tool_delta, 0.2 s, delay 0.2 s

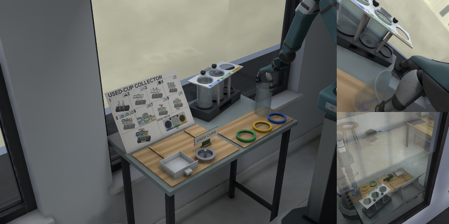R 476 910 1832, 0 100 0, -49 0 87, 79, tips 15 -2 124, 21 93 125, 4 92 125. Base. Camera 1077, -1 50 87, 100 3 0

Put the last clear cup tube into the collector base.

R500500489500500500483t500518501i500488501m500493500 B500500500
